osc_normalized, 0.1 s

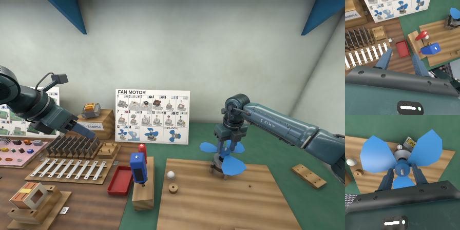R 556 -194 145, -1 -1 -100, 32 -95 0, 49. L 446 288 312, 44 -25 -86, -50 -86 0, 56. Base. Camera 118 4 586, 84 4 -54, 5 -100 0

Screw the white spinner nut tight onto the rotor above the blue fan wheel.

[0.000, 0.000, 0.050, 0.000, 0.000, 0.000, 0.10, 0.000, 0.000, 0.000, 0.000, 0.000, 0.000, -0.02, 0.000, 0.000, 0.000]
